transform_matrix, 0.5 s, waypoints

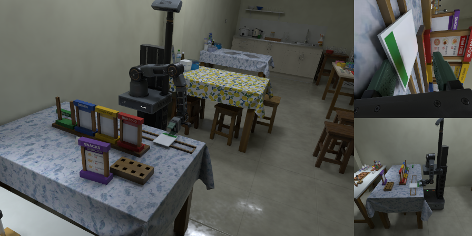R 262 391 43, 98 0 -22, 22 1 98, 61. Base. Camera 1617 1017 839, -83 -36 -42, -43 90 8
matrix: -0.002 0.222 0.975 0.262 1.000 0.008 0.000 0.391 -0.008 0.975 -0.222 0.043; gripper: 0.061
base: 0.000 0.000 0.000

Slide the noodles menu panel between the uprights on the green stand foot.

matrix: -0.007 0.221 0.975 0.272 1.000 0.009 0.005 0.390 -0.008 0.975 -0.221 0.043; gripper: 0.023
